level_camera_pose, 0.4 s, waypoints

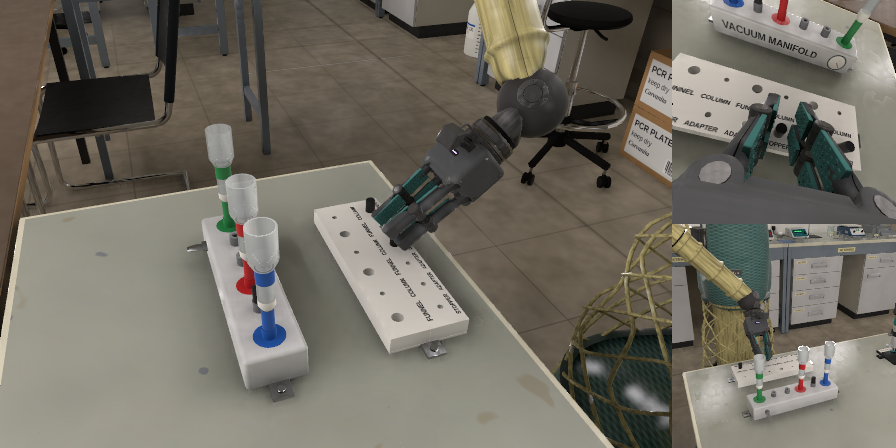R 86 440 638, -72 64 -25, -33 -1 94, 22. Camera 497, 0 57 82, 100 -1 0
R521610410428564475467499594022

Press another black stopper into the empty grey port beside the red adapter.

R521610410428564475467499594002
